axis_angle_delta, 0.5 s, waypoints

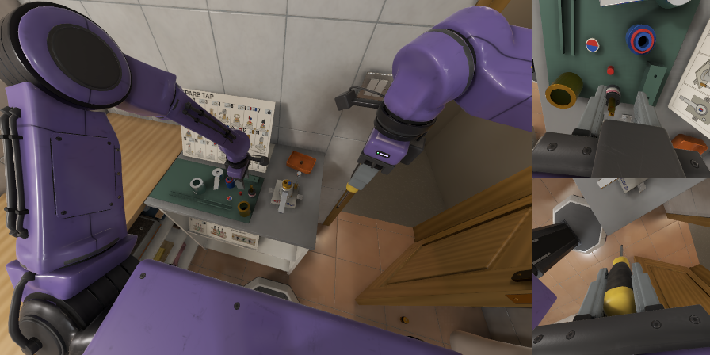R 376 -117 358, 0 0 -100, 94 -33 0, 30. L 473 200 89, 6 0 -100, 100 -1 6, 40. Base. Head 14 54. Camera 120 18 653, 56 14 -81, 25 -97 0

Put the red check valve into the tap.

right position: 0.0 0.0 0.0; gripper: 2.0
left position: -1.7 1.6 -3.4; rotation: 0.07 1.00 0.00 3.2
base: 0.0 0.0 0.0
head: -0.1 -0.1
